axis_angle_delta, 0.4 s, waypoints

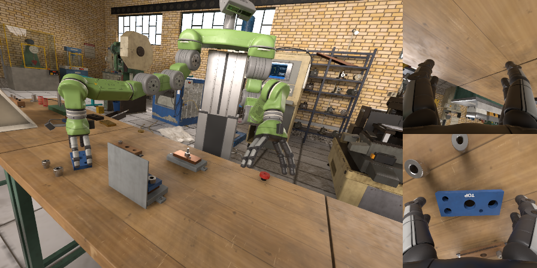R 649 -386 26, 0 0 -100, -58 -81 0, 126, tips 18 -86 139, 18 88 138, -18 88 138, -18 -88 138. L 589 290 130, 46 9 -88, -41 90 -13, 126, tips 18 75 147, 18 -75 147, -18 -74 147, -18 74 146. Base. Camera 1145 196 375, -93 -22 -30, -27 95 13

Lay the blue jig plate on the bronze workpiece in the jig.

right position: 0.1 0.0 -0.7; rotation: -0.18 -0.98 0.00 0.3; thumb: 0.0 0.5 0.2; index: 0.0 -1.1 0.6; middle: 0.0 -1.1 0.6; ring: 0.0 1.1 0.6
left position: 0.0 0.0 0.0; thumb: 0.0 0.0 0.0; index: 0.0 0.0 0.0; middle: 0.0 0.1 0.0; ring: 0.0 0.0 0.0
base: 0.0 0.0 0.0
